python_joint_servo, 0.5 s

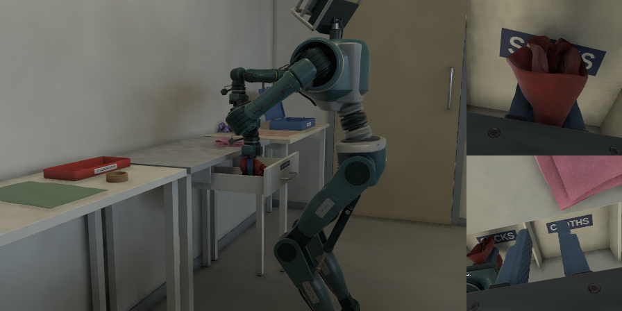R joints 87 39 -88 94 -90 89 55, 489 -163 909, -1 5 -100, -1 -100 -5, 28. L joints 51 23 -86 102 52 -86 80, 348 38 705, 0 -1 -100, 0 -100 1, 18. Torso joints 355. Base. Camera -267 1683 1048, 39 -91 -15, -92 -39 0
right.servo_j([1.513, 0.676, -1.531, 1.640, -1.576, 1.547, 0.968])
right.gripper.move(0.028)
left.servo_j([0.882, 0.394, -1.501, 1.783, 0.908, -1.504, 1.391])
left.gripper.move(0.018)
torso.move(0.355)
base.move(0.000, 0.000, 0.000)

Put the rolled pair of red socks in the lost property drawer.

left.servo_j([0.843, 0.321, -1.525, 1.676, 0.861, -1.454, 1.379])
left.gripper.move(0.010)
